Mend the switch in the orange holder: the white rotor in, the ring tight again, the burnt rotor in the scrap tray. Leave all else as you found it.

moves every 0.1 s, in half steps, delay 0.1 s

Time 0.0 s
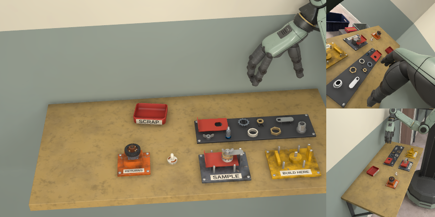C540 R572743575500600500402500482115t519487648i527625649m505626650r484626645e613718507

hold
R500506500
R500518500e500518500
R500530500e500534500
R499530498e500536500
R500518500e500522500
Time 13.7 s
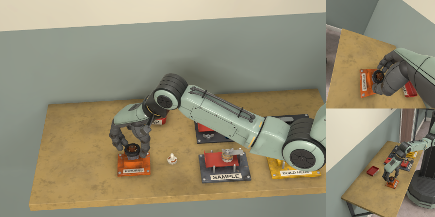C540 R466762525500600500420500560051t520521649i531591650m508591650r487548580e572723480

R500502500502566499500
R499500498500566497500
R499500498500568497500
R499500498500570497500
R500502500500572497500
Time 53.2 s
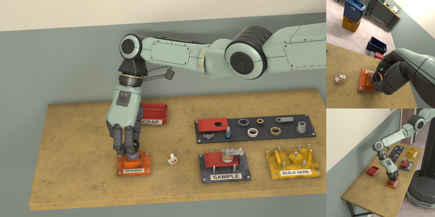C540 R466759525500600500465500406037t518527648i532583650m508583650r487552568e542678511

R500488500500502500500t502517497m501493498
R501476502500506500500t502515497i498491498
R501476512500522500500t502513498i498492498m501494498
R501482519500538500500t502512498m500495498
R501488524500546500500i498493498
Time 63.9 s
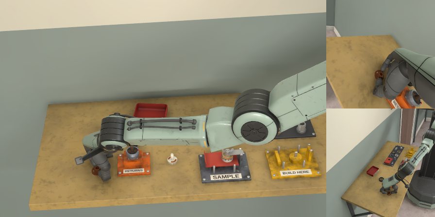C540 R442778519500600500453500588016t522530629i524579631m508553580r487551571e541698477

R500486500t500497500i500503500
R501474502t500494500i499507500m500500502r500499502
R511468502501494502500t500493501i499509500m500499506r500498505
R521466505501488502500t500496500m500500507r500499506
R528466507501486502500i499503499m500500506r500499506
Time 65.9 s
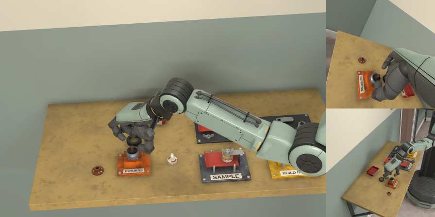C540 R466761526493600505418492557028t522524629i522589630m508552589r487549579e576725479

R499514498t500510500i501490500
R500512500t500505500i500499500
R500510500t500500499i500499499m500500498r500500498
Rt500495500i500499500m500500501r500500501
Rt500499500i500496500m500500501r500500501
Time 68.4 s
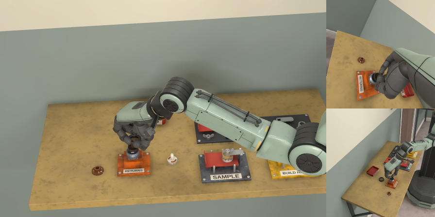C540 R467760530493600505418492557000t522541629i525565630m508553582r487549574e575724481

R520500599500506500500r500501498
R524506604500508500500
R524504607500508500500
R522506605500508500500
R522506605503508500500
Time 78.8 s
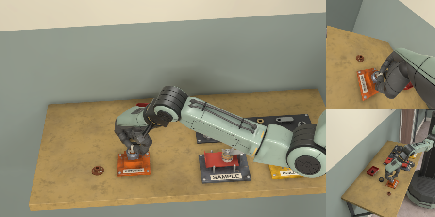C540 R467765526496600505427494568000t522541629i525568630m508553580r487550572e574724477

R500492500t500494500i499506500m500500501r500500501
R500482500t500491501i498510500m500499505r500499504
R483482497500504500500t500489502i498512500m500499506r500499506
R460494492497512500500t501489502i499512500m500499506r500499506
R445510486496516498500t500490501i499511500m500500504
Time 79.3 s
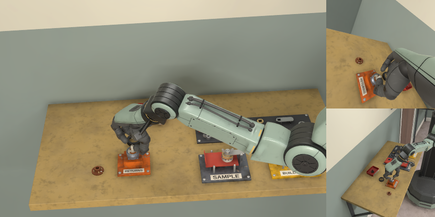C540 R463762525497600505430494572018t522529630i523582631m508552586r487549577e570722477

R441524484496518498500t500494500m500500503r500500502
R441532486496522498500t500498498r500500501
R446530487496520498500r500500501
R452528488497516500500
R455526489497514500500
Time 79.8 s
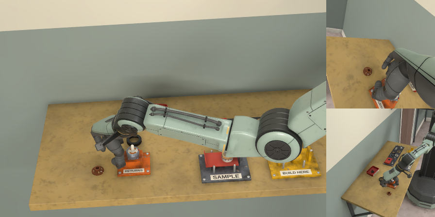C540 R449769521500600501443499582027t522524629i522589631m508552589r487548579e555712477

R463522490497510500500
R472514493498506501500
R485508496501504502500
hold
hold
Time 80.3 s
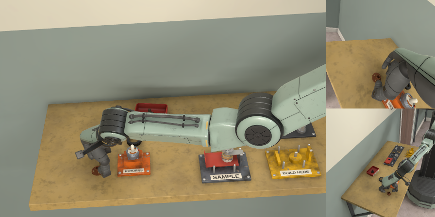C540 R442773519500600500449500586027t522524629i522589631m508552589r487548580e544700477

hold
hold
R502510499
R502522499
R502526499
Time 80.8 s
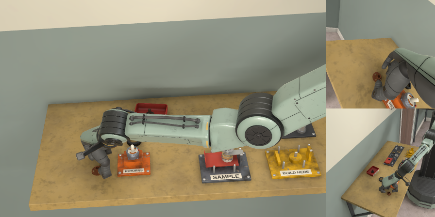C540 R442776519500600500449500586027t522524629i522589631m508552589r487548580e543700477

R500522500
R500512500
hold
R502502499
hold
Rt500502500i500498500
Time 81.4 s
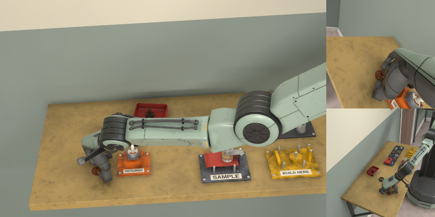C540 R442779519500600500449500586027t522524629i522589630m508552589r487548580e543699478

R500502500t500505500i500495500
hold
Rt500504500i500495500
Ri500496501
Rt500502500i500496501
Rt500502500i500496501
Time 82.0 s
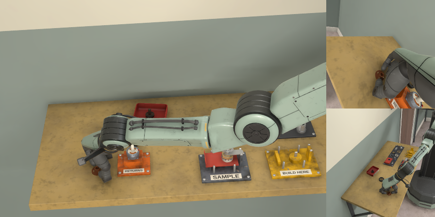C540 R442779519500600500449500586019t522530629i523582630m508552589r487548580e542699478

Rt500503500i501495500
Rt500503500i501495500
Rt500500499i500499499
Rt500502499i500498499m500500497r500500497
Rm500500496r500500496
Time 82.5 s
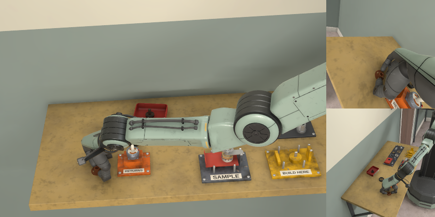C540 R442778519500600500449500586015t522531629i523578631m508552589r487548580e542699478

R500500500
R500492500i500497500m500500496r500500497
R501482502500498500500r500501497
R510470503500494500500
R521462505500490500500
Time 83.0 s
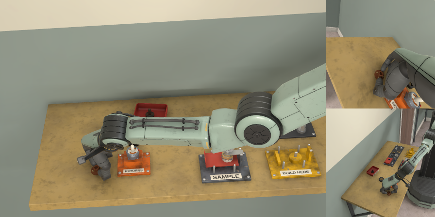C540 R442777519500600500449500586014t522532629i523578631m508552583r487549574e544701477

R530460508500486500500
R537462510500480500500t500502499i500498499
R543464511499478498500t500501500i500499500m500500503r500499503
R533474508499482498500t500503500i500497500m499500507r500499507
R512488503t500504501i500496501r500499506
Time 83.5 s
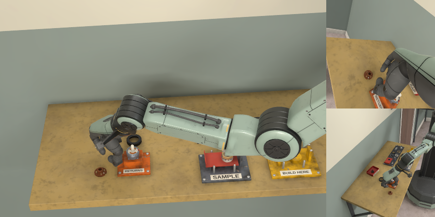C540 R451767522500600500436500577011t522534628i524575630m508552583r487549574e556713478

Rt500505500i501495500
Rt500504500i501495500
Rt500503500i501495500
Rt500502500i500495500
Rt500503500i500495500
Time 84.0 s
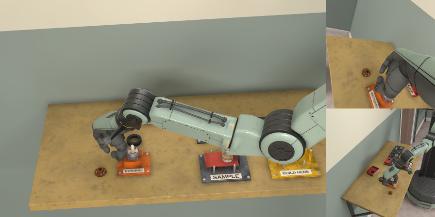C540 R452765522500600500433500575002t522540629i525568631m507552590r487548580e558714479

Rt500504500i500495500
Rt500505500
R497502500500502500500t500499500i499507500
R492508496500506500500t500494500i499511500
R483516490500514500500t500490500i498514500
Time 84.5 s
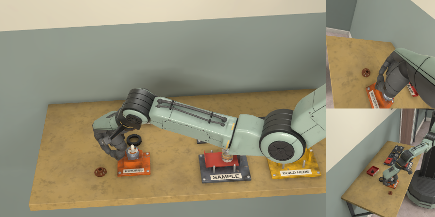C540 R452766522500600500434500576000t522543629i525567631m508552590r487548580e557713478

R473526487500524500500t500489500i499512500
R468532484500532500500t500489499i498511499
R472526486500528500500t500490499i499511499
R479518488501520502500t500492500
R490510493
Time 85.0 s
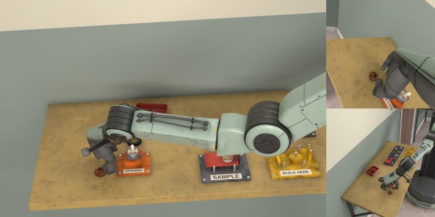C540 R445772518500600499452501588021t522528628i522585630m507552590r487548580e547705476

R498504497500502500500
hold
hold
R500512500
R500522500
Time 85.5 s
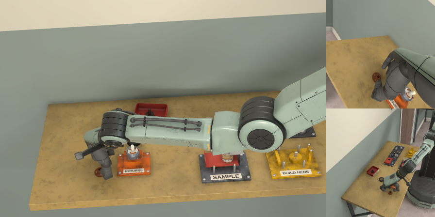C540 R444774518500600500456500590028t522524629i522589630m507552590r487548580e544702476

R500524500
R502522499
R502514499
R499504498
hold
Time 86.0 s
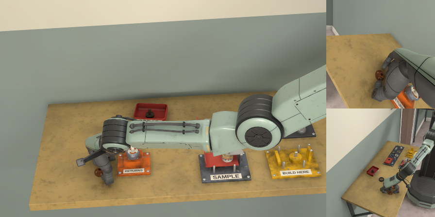C540 R444779518500600500456500590028t522524629i522589630m507552590r487548580e543700476

hold
Rt500502500i500499501
Rt500505500i500496501
hold
Rt500504500i500495500
Rt500503500i501495500
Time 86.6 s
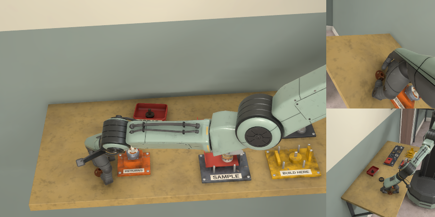C540 R444779518500600500456500590022t522528629i522585630m507552590r487548580e543700476

Ri501495500
Rt500502500i500496500
Rt500502500i500496501
Rt500503500i500496501
Rt500500499i500500501
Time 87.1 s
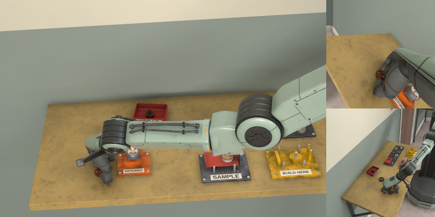C540 R444779518500600500456500590016t522531629i523579630m507552590r487548580e543700476

Rt500501499i500499499m500500499r500500499
Rt500502499i500498499m501500496r500500496
Rt500503499i500497499
Rm500500496r500500496
Rm500500496r500500497
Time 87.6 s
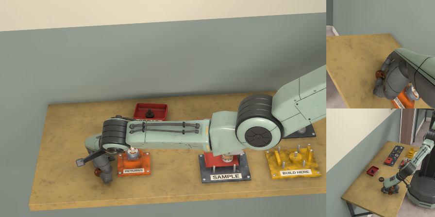C540 R444779517500600500456500590015t522532629i523579630m508552586r487548576e543700476

Rm500500496r500501497
Rm500500496
hold
R500498500t500502499m500501498r500501498
R500494500
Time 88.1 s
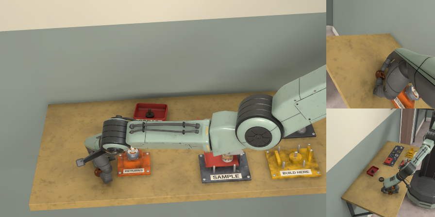C540 R444778517500600500456500590015t522532629i523580630m508553580r487549572e543701476

R500490500
R501482502t500501499
R511472505500492500500m500500501r500500501
R521464509500486500500
R529460509500484500500m500499502r500500502
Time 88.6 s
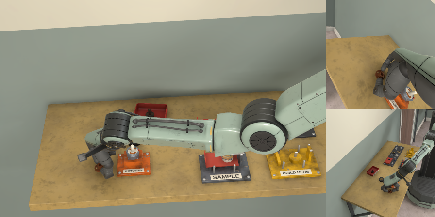C540 R446773518500600500451500587015t522532629i523580631m508553580r487550572e549706476

R534456512500478500500
R539458513500472500500
R545458514500470500500
R552450517499466498500r500500499
R559444519499460498500m500501499
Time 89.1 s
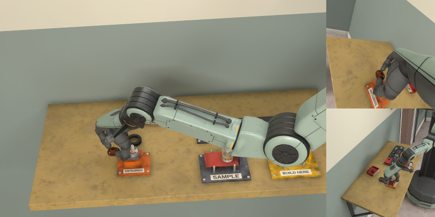C540 R457760522500600500430500571015t522532629i523580631m508552582r487550573e563717478

R553466518499464498500
R543502515499472498500r500500499
R524522509499482498500
R508524504
R500516500m500500499
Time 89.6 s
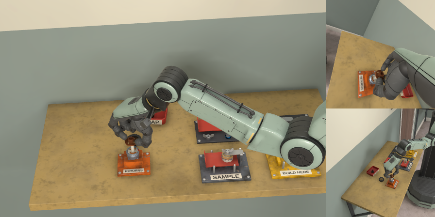C540 R467758525500600500416500554015t522532629i523580631m508553581r487550571e571722481

R500506500500500500500m500499500
R500500500r500500501
Rm500500501
Rm500500501
R502502499501502502500
R503502498504504505500
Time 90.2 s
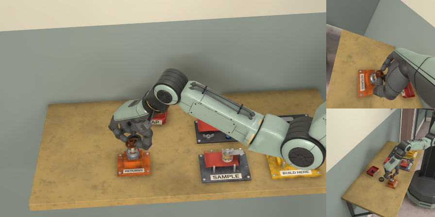C540 R467760525500600500416500554015t522532629i523580631m508553581r487550572e572722481

R502504499504504505500
R500506500
R500512500
R500516500
R500516500
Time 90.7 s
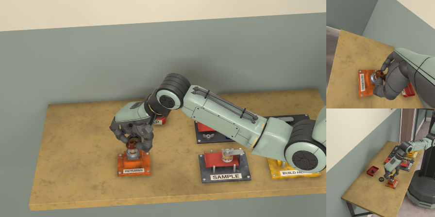C540 R467762525498600501417497556015t522532629i523580631m508553582r487550572e574723480

R502514499
R502512499
R500512500
hold
hold
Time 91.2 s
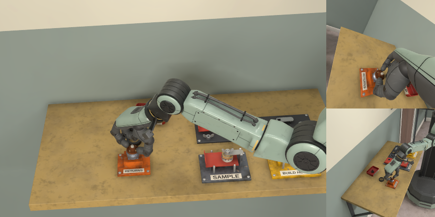C540 R467766525498600501417497556015t522532629i523579630m508553582r487550572e574724479

hold
Rt500501500i500498499
Rt500501500i500499500
Rt500499500i500501500
hold
Rt500498500i500502500
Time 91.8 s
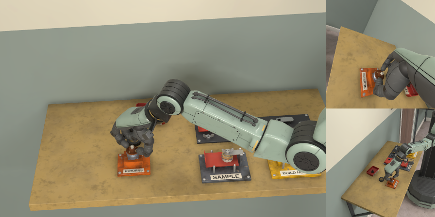C540 R467766525498600501417497556016t522531629i523580630m508553582r487550572e574724479

Rt500496500i499505500m500500503r500499503
R500494500t500493500i499508500m500500505r500499505
R500486500t499491503i499509502m500500506r500499506
R500474500t499494502m500500505
R500468500
R500472500r500500501
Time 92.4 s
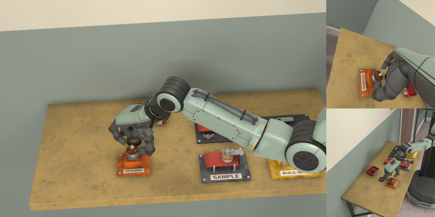C540 R467762525498600502417497556031t521522631i522590632m508552588r487549579e574723480

R502482499
R499490498
hold
R500500500
hold
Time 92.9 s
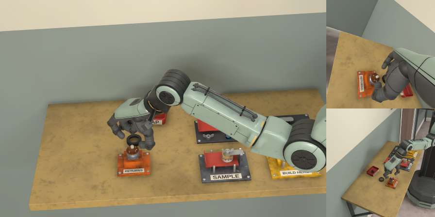C540 R467758525498600501417497556031t521522631i522590632m508552589r487549579e573723480

hold
Rt501498504i500505505m500500505
Rt501489513i501515514m499502524
Rt502476517i502527516m498526549
Rt501470512i507527510m500564553
Rt500477504i507514503m501562534
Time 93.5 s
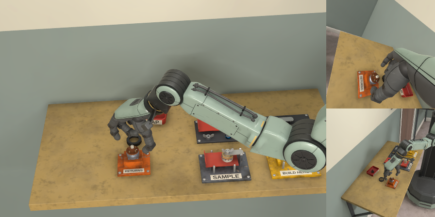C540 R467758525498600501417497556065t523504646i523614649m506563628r487549579e573723480

Rt497489500i506503501m502546512
Rt497496499i503503500m501521500
hold
Rt499505501i501498500m500500499
R501500502t499508501i500494501m500494500
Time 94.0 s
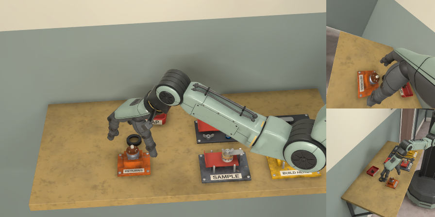C540 R467758525498600501417497556115t520488648i530623650m508625650r487549579e573723480

R501502504t500511501i500492500m500490500
R499504508t500511500i500494498m500489500
R499504513t500511500m500489500
R499506518t500511500i501495499m500489500
R499510523t500511500i500493500m500489500
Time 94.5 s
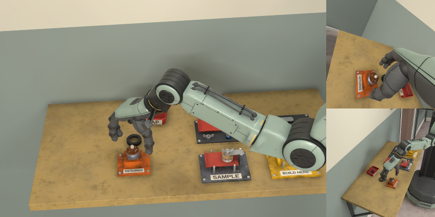C540 R467759528498600501417497556085t520506649i530611650m508608650r487549579e573722481

R498512528t500511500i500490500m500489500
R499514533500502500500t500511500i500489500m500489500
R499516536i500489500m500495500
R498516538t500502500i500495500m500495500
R498514538500500500500t500502500i500495500m500497500
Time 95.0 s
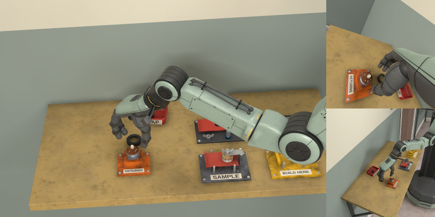C540 R466763536498600501417498556058t520519649i531596650m508595650r487549579e571721484

R499514536t500499500i500499500m500499500
R498512531t500504500i500497500m500498500r500500498
R497510527500502500500t500501500r500500501
R501508522t500502500r500499500
R500506517t500499500i500499500r500500501
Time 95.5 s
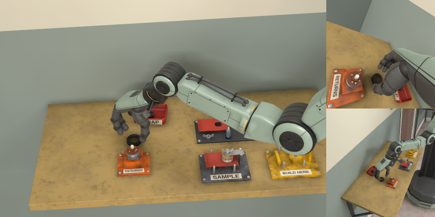C540 R466766545499600501418499557053t520521649i531593650m508592650r487549579e569718489

R498504511
R499502506
R500502503
hold
hold
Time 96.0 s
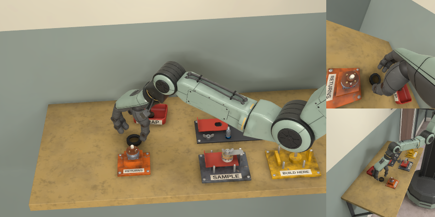C540 R465767547499600501418498557053t520520649i530592650m508592650r487549579e568717491

R501506502
R503514500
R502522499
R500524500
R500522500
R500516500
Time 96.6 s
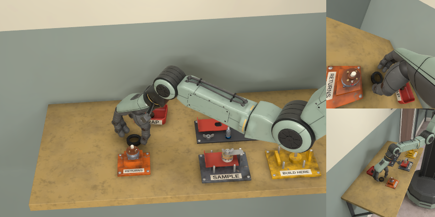C540 R466772548499600501418498557053t520520649i530592650m508592650r487549579e568717491

hold
R500504500
hold
Rt500501500
Rt500502500i500498500m500498500
Rt500506500i500495500m500495500
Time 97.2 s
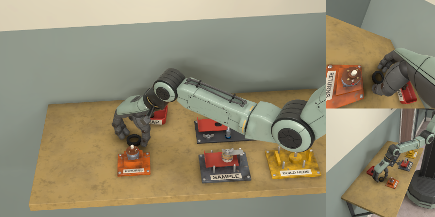C540 R465773548499600501418499557053t520519649i530592650m508591650r487549579e568717491

Rt500509500i500492500m500492500
Rt500512500i500490500m501490500
Rt500512500i500490500m501495500
Rt500506500i500495500m500495500
Rt500503499i500500499m500499499
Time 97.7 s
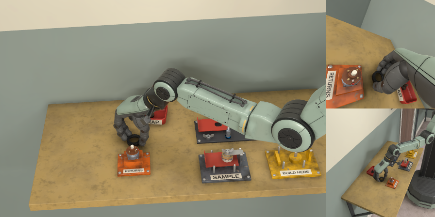C540 R465773548499600501418499557037t519526650i531582651m509583650r487549579e568717491

Rt501507498i499499499m499497499r500500497
Rt501508498i499498499
Rt501509498i500496499m500496499r500500496
R502502499r500500497
R502498499m500495499r500500497
